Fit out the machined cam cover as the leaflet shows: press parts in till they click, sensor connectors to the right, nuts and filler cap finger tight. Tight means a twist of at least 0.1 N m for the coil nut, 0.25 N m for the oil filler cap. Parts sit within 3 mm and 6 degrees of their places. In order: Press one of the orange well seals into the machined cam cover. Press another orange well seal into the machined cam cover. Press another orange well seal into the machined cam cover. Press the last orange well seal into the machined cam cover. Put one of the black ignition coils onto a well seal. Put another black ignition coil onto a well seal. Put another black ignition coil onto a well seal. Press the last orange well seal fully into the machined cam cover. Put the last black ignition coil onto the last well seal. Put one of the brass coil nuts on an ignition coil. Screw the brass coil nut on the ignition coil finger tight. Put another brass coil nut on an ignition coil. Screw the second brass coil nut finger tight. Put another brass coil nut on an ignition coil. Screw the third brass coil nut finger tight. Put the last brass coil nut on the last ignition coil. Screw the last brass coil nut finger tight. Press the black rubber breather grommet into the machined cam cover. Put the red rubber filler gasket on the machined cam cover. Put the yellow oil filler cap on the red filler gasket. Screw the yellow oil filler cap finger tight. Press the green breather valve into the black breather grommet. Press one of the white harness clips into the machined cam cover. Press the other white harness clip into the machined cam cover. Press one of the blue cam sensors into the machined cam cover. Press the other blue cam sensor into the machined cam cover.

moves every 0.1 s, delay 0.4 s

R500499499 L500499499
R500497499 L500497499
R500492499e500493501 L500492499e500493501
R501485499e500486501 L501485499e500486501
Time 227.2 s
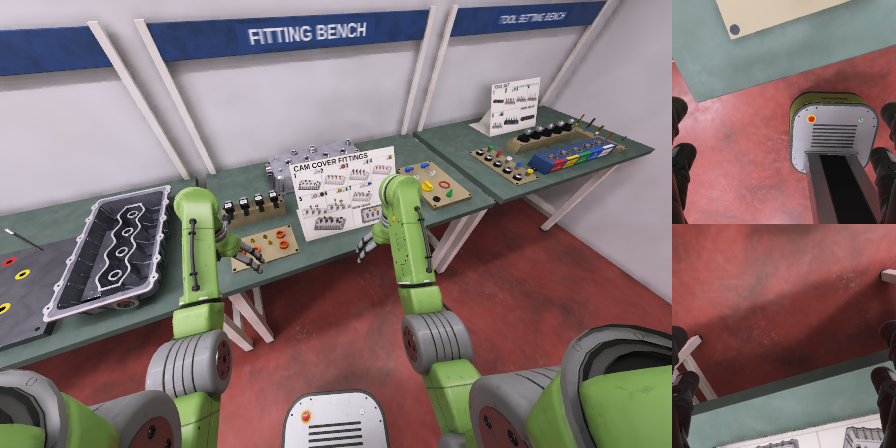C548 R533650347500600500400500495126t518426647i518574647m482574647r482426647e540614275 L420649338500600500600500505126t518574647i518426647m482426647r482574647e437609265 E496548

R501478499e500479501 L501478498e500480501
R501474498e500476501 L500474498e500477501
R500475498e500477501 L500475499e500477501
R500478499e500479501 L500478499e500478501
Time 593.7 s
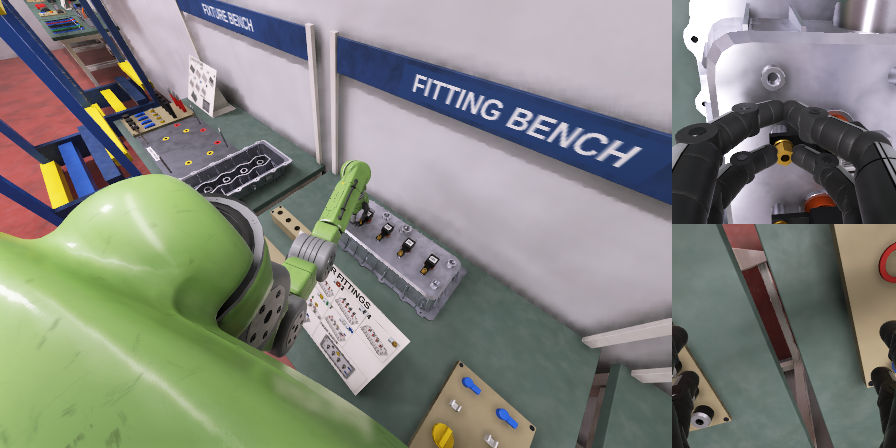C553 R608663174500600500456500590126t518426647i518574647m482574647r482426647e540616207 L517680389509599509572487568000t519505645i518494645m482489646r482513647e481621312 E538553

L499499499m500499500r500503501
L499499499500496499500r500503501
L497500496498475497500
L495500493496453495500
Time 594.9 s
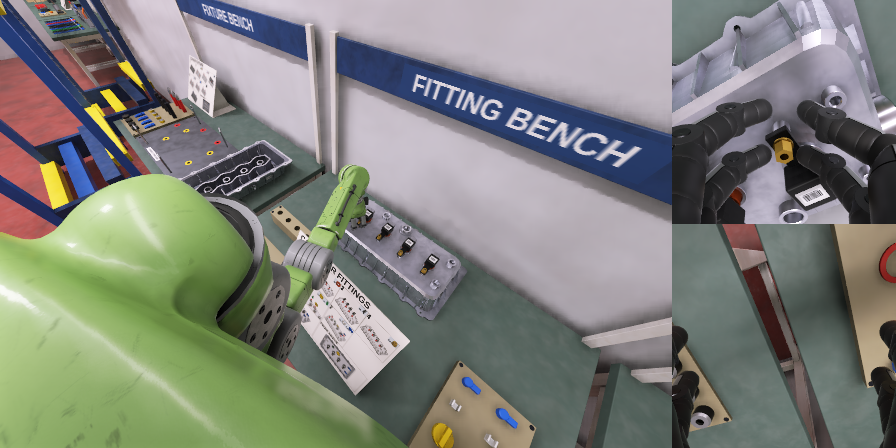C553 R608663174500600500456500590126t518426647i518574647m482574647r482426647e540616208 L516680384510599510466494594016t518516646i518484647m482483646r482517647e479620307 E538553

L508498498494442494500
L509498500494442494500
L508498502494442494500
L506498503495446494500t500498500i500503500m500502500r500497500
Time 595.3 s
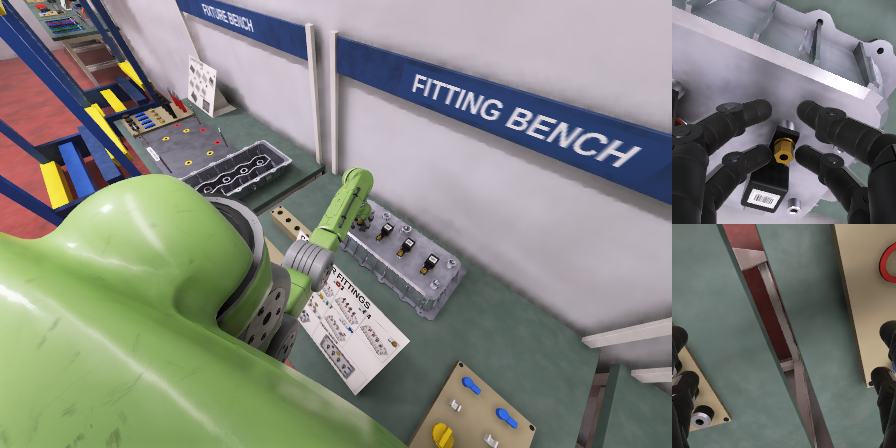C553 R608663174500600500456500590126t518426647i518574647m482574647r482426647e540616208 L519680381510599510406506533016t518516646i518484647m482483646r482516647e480617305 E538553

L503499502497467496500t500496500i500505500m500504500r500495500
L501499501499489499500t500496501i500505500r500495500
Lt500496501i500506500m500504501r500497500
L499499499500500500500t500495500i500506500m500499500r500500499
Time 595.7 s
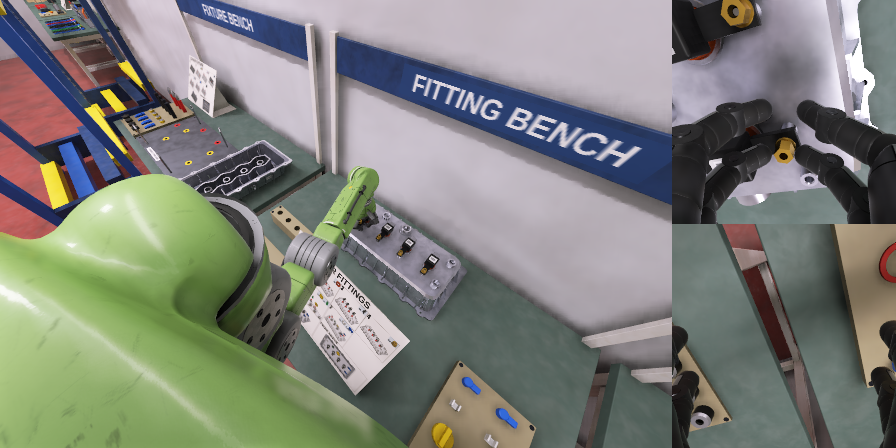C553 R608663174500600500456500590126t518426647i518574647m482574647r482426647e540616208 L523680382509599510416513448016t518516646i518484647m482484646r482516647e482613307 E538553

Lt500494500i500506500
Lt500498499i500502499m500503499r500497499
Lt500494497i500509495m500513496r500488496
L499499499500504500500t500486492i500521488m500525489r500476489
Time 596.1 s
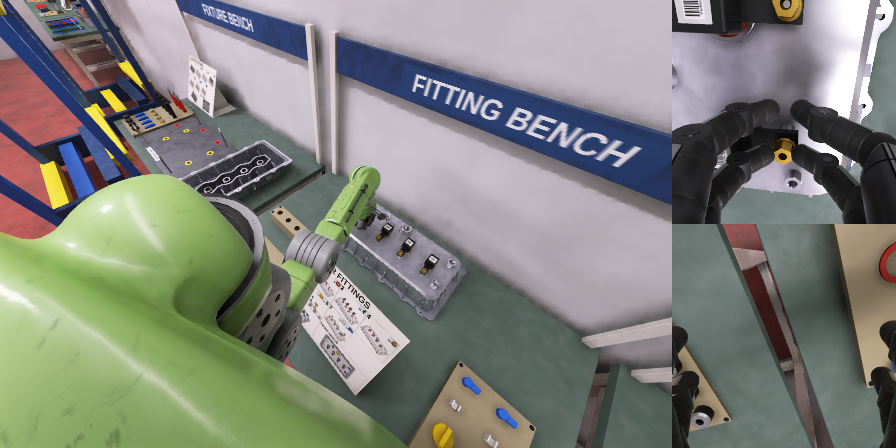C553 R608663174500600500456500590126t518426647i518574647m482574647r482426647e540616208 L524680382509599510428513432005t519511647i518490647m482486647r482513647e483611308 E538553

L496500497502525502500t500478487i500530480m500534480r500465480
L493500495505547504500t500478486i500531479m500536478r500464478
L491500496506556505500
L490500498506558506500
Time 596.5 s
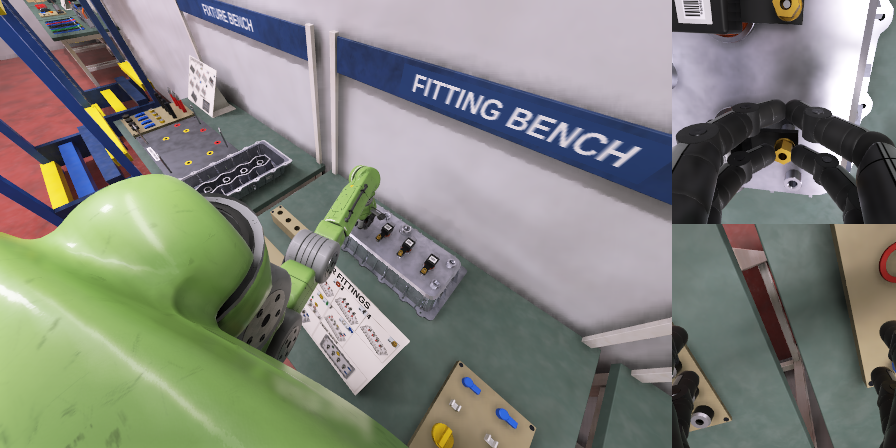C553 R608663174500600500456500590126t518426647i518574647m482574647r482426647e540616208 L523680382509599509427513433000t519507646i518494646m482487647r482512646e482611308 E538553

L491500500506558506500e496511498
Re501501500 L491500502506558506500e497512500
L492499503506559506500
L493499505506559506500
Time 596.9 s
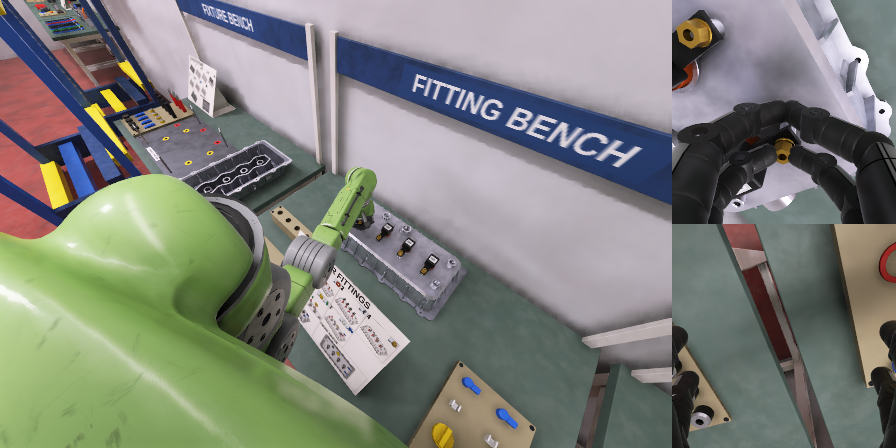C553 R608663174500600500456500590126t518426647i518574647m482574647r482426647e540616207 L521680381510599510401510496000t519505645i518496645m482488646r482511646e481614306 E538553

L494499507506558506500
L496499507506558506500
L498498508506558506500m500534479
L500498508506558506500r500464477
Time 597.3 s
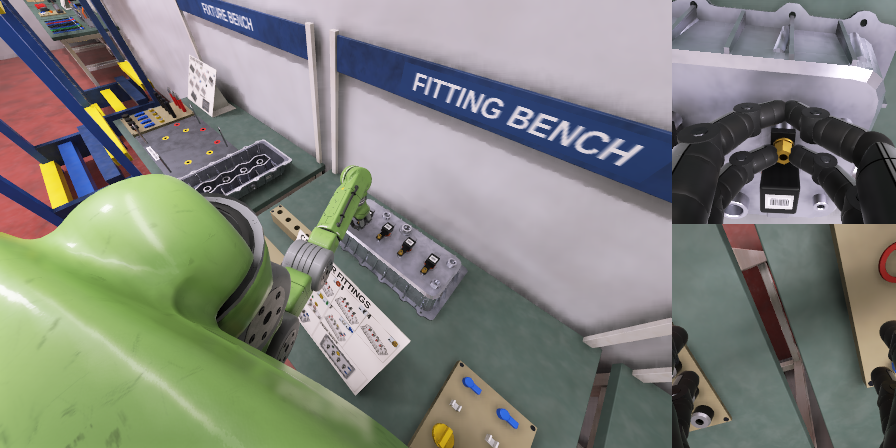C553 R608663174500600500456500590126t518426647i518574647m482574647r482426647e540615207 L517680383510599510434499575000t519505645i518495645m482489646r482511646e479618306 E538553

L502498508507558505500
L503498506506554504500m500533480
L502498503504533503500t500486492i500522487m500525487r500472485
L501499501502512501500t500500498i500504496m500508496r500489494
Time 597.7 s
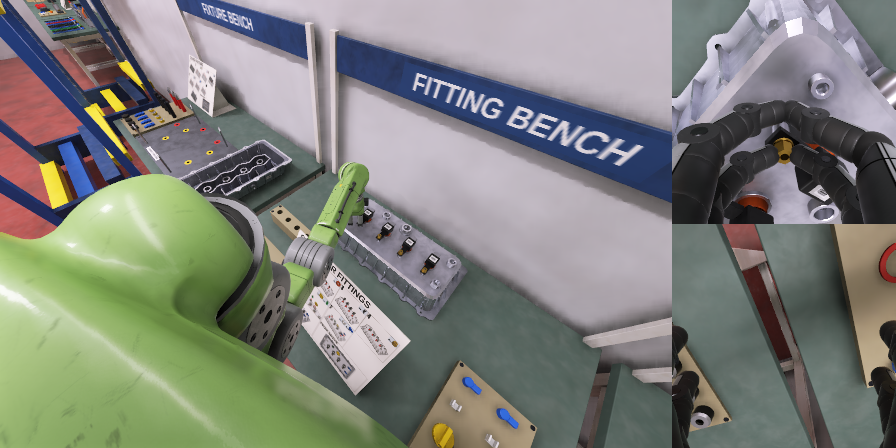C553 R608663174500600500456500590126t518426647i518574647m482574647r482426647e540615208 L516679386510599509517489598000t519505645i518495645m482490645r482512647e480620309 E538553

L500499499t500510501i500490501m500496501r500502499
Lt500510501i500488502m500494501r500504499
Lt500508502m500494502r500504500
Lt500503501r500503500
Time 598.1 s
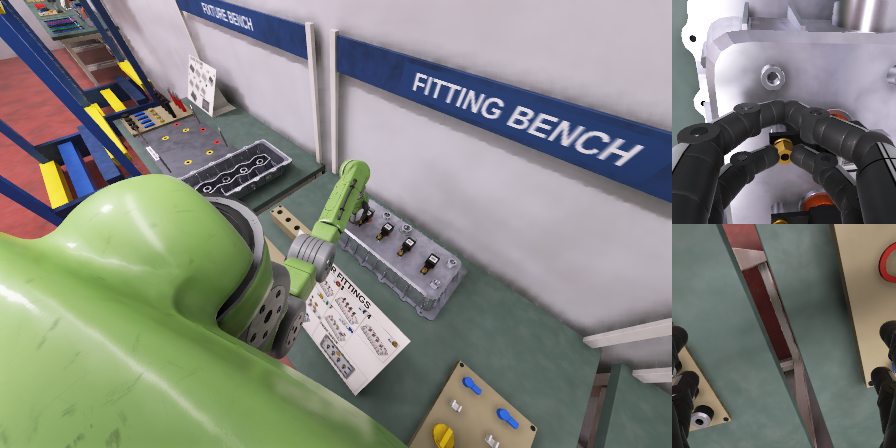C553 R608663174500600500456500590126t518426647i518574647m482574647r482426647e540615207 L517679389510599509572486568000t519506645i518495645m482490645r482512647e481621312 E538553

Lm500499500r500501500
L499500499500495500500
L497500496498475498500
L496500493495454495500
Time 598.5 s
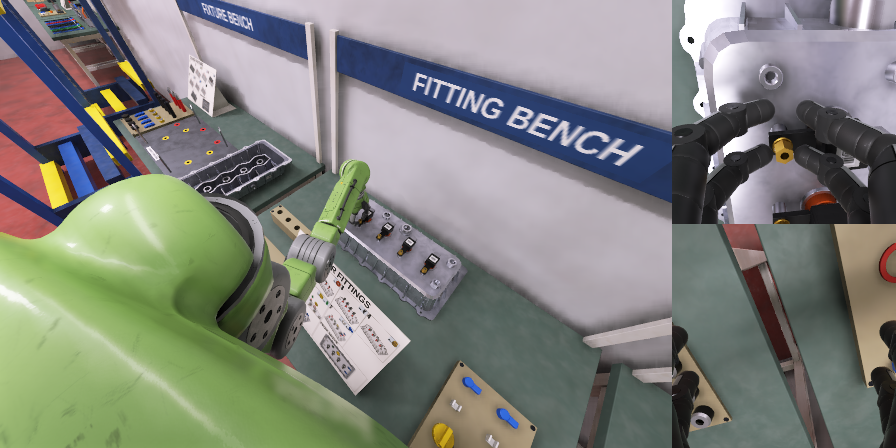C553 R608663174500600500456500590126t518426647i518574647m482574647r482426647e540615208 L517679389511599510573486567015t518516646i518485646m482484647r482516646e481621312 E538553

L496500491494444494500
L498500491494442494500
L500501490494442494500
L502500490494442495500
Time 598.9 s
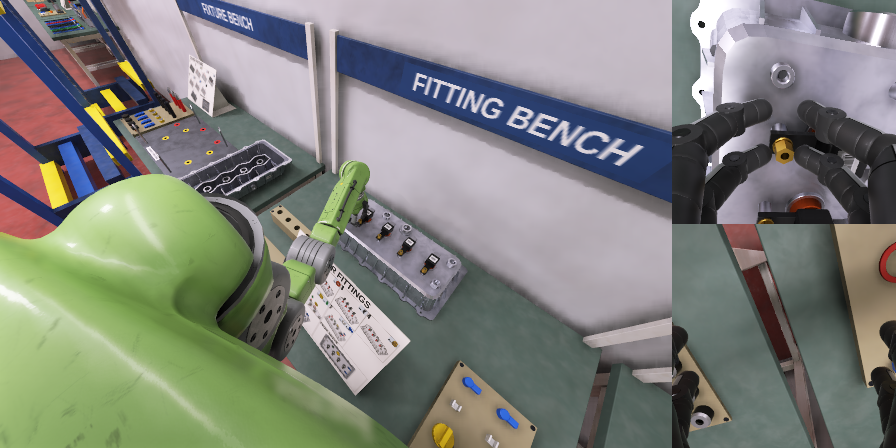C553 R608663174500600500456500590126t518426647i518574647m482574647r482426647e540615207 L517679388510599510552486584016t518516647i518484647m482484646r482516646e480621311 E538553

L504500492494442495500
L506500493494442494500
L507499494494442494500
L507498496494442494500
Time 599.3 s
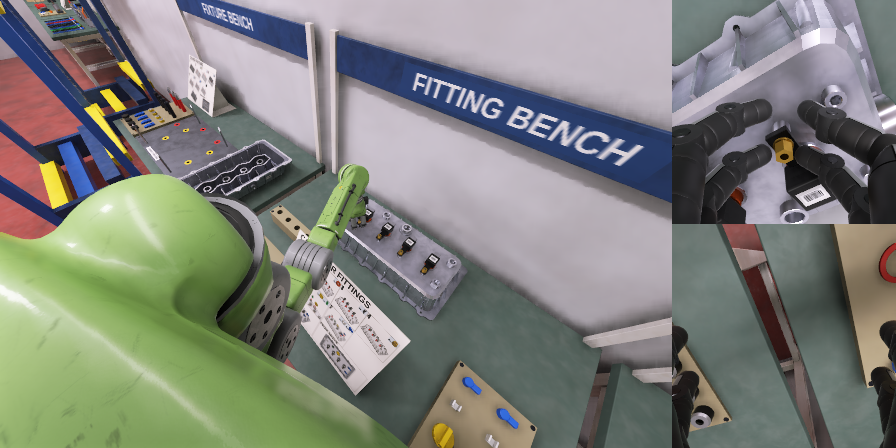C553 R608663174500600500456500590126t518426647i518574647m482574647r482426647e540615208 L516680384510599510467494594016t518516647i518484647m482484646r482517646e479619307 E538553

L508499498494442494500
L508499500494442494500
L508498502494442494500
L507498503495445494500t500497500i500503500m500502500r500498500
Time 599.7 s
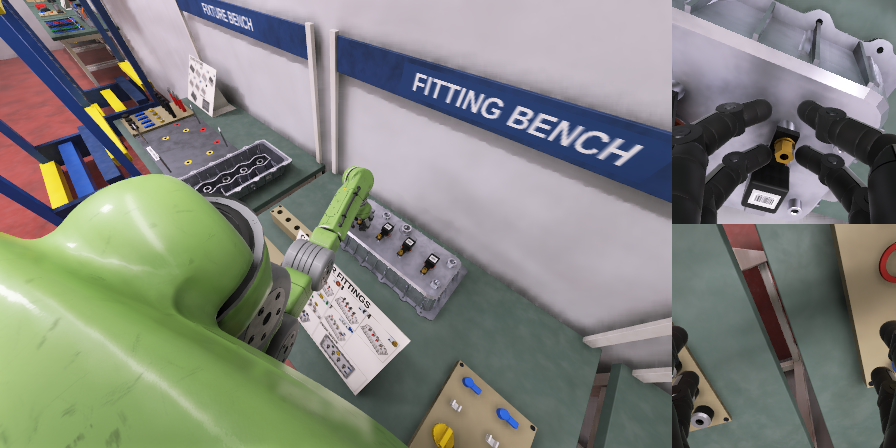C553 R608663174500600500456500590126t518426647i518574647m482574647r482426647e540615208 L519679381509599510406506533016t518516647i518484647m482484646r482517646e480616305 E538553

L504498502497466496500t500495500i500505500m500504500r500496500
L501499500499489499500t500495500i500505500r500496500
Lt500495500i500505500m500504500r500496500
Lt500495500i500505500m500499500r500501500
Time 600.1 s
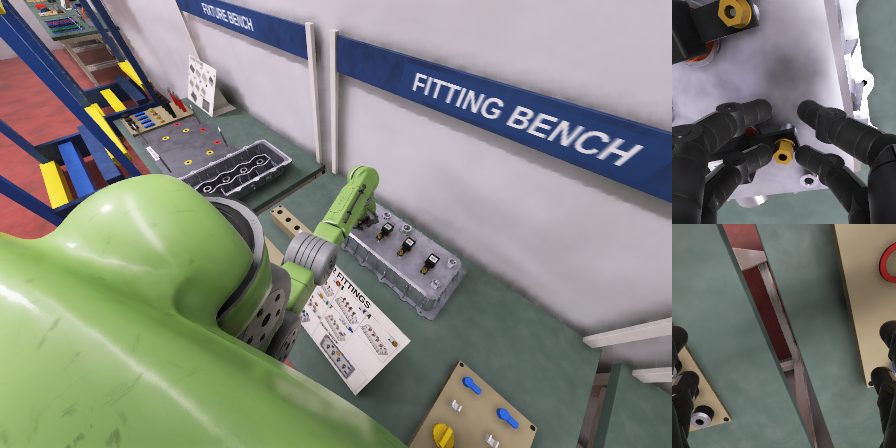C553 R608663174500600500456500590126t518426647i518574647m482574647r482426647e540615208 L523679382509599509416513448016t518516647i518484647m482485646r482517646e482612307 E538553

Lt500495500i500505500m500499500r500501500
Lt500495500i500505500
Lt500498499i500504498m500506498r500494498
L498499499500504500500t500491495i500515492m500518493r500483493
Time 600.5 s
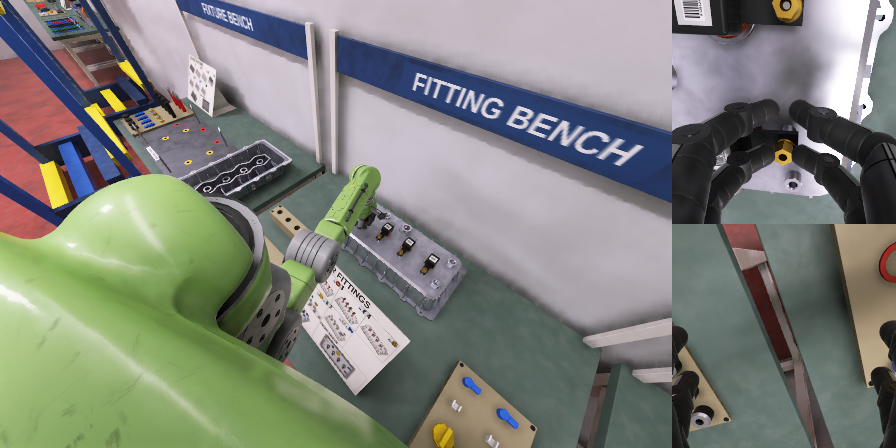C553 R608663174500600500456500590126t518426647i518574647m482574647r482426647e540615207 L524679382509599509428513432004t519510647i518490647m482486647r482513647e482611308 E538553

L496500498502525502500t500483489i500526483m500529485r500472485
L493500496505547504500t500477485i500532477m500536478r500466479
L491500496506556505500t500478486i500532478m500534479
L490500498506557506500t500479487i500531479
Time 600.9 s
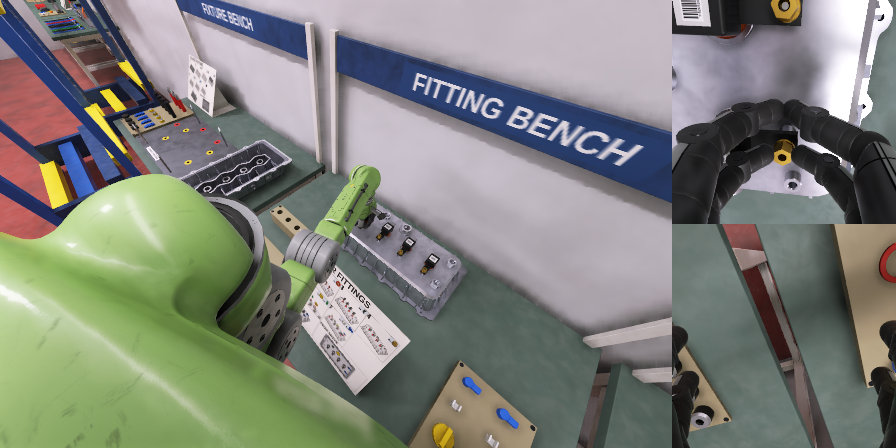C553 R608663174500600500456500590126t518426647i518574647m482574647r482426647e540615208 L524679382509599509427513433000t519506647i518493647m482486647r482513646e482611308 E538553

L490499500506558506500
L491499502506559506500
L492499504506558506500
L493499505506558506500
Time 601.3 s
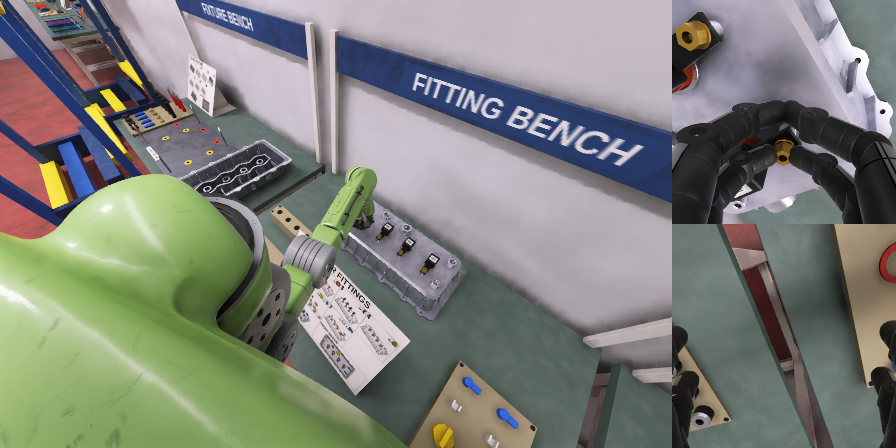C553 R608663174500600500456500590126t518426647i518574647m482574647r482426647e540615208 L521680381510599510401510496000t519504645i518495645m482488646r482511645e481614306 E538553

L495498507506558506500
L496498508506558506500
L498498508506558505500
L500498508507558505500
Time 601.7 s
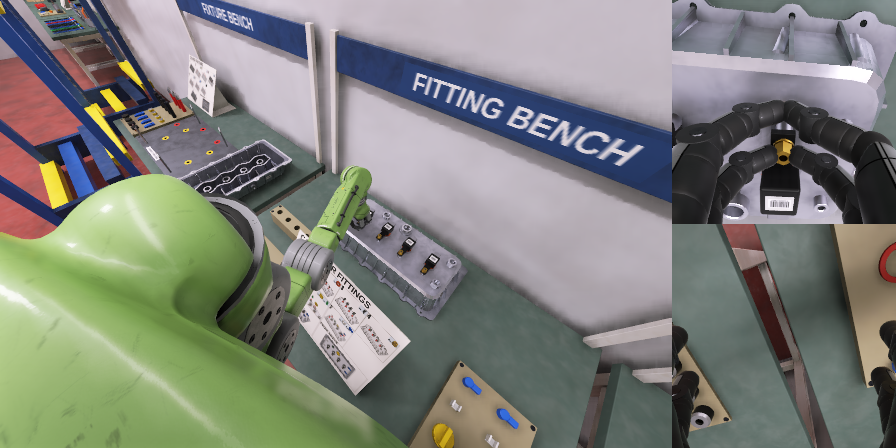C553 R608663174500600500456500590126t518426647i518574647m482574647r482426647e540615207 L517680383510599510434499575000t519504645i518495645m482489646r482511646e479617306 E538553

L503498507507558505500
L504497506506554505500
L503498503504534503500m500532481
L501498500
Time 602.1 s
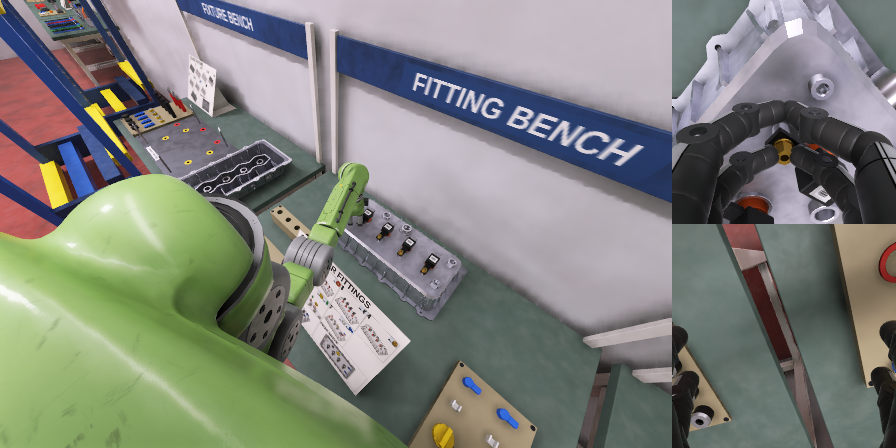C553 R608663174500600500456500590126t518426647i518574647m482574647r482426647e540615207 L516680386510599509517489598000t519504645i518495645m482490645r482512646e480619309 E538553

hold
hold
Lt500482489i500528482m500529484r500468481
Lt500493495i500514492m500516493r500481491
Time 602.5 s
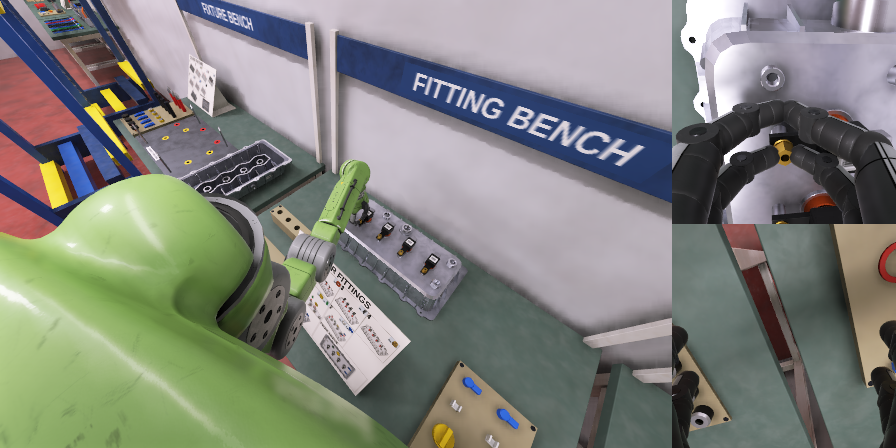C553 R608662174500600500456500590126t518426647i518574647m482574647r482426647e540615207 L517679389510599509573486567000t519504645i518495645m482490645r482512646e481620312 E538553

Lt500507500i500496500m500501500r500498498
Lt500511502i500489502m500494502r500504500
L500499499t500509502i500489502m500494502
Lm500494501r500503500
Lm500497500r500501500
Lm500499500
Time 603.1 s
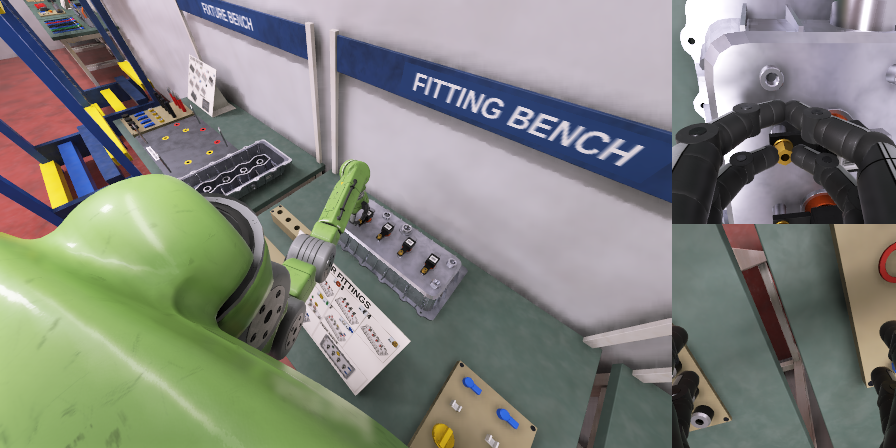C553 R608662174500600500456500590126t518426647i518574647m482574647r482426647e540615207 L517679389510599510572486568000t519507645i518495645m482489645r482513647e481620311 E538553

L498500498499487499500m500501500
L496501494496464497500r500502501
L496501491495447495500
L497501491494442494500
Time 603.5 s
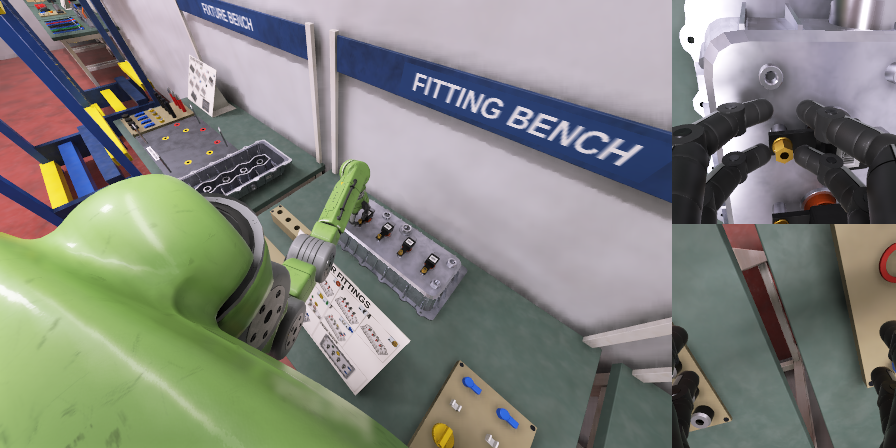C553 R608663174500600500456500590126t518426647i518574647m482574647r482426647e540615208 L517679389510599510572486568015t518516647i518484647m482483647r482516646e481620312 E538553

L499500491494442494500
L500500490494442494500r500499500
L503500491494442494500
L505500492494442494500
